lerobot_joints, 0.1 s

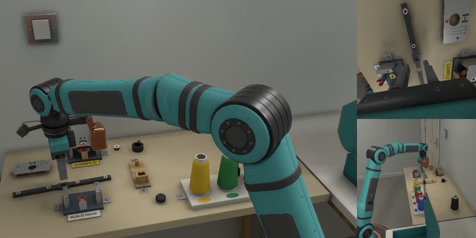R joints -24 21 83 0 76 127, 797 321 58, -1 -1 -100, 97 -22 -1, 36. Camera -184 581 734, 74 -48 -47, -54 -84 1
{"j1.pos": -23.6, "j2.pos": 21.4, "j3.pos": 82.9, "j4.pos": -0.2, "j5.pos": 76.0, "j6.pos": 126.7, "grip.pos": 33}

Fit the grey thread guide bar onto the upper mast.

{"j1.pos": -23.8, "j2.pos": 21.9, "j3.pos": 83.7, "j4.pos": -0.2, "j5.pos": 74.6, "j6.pos": 127.6, "grip.pos": 33}
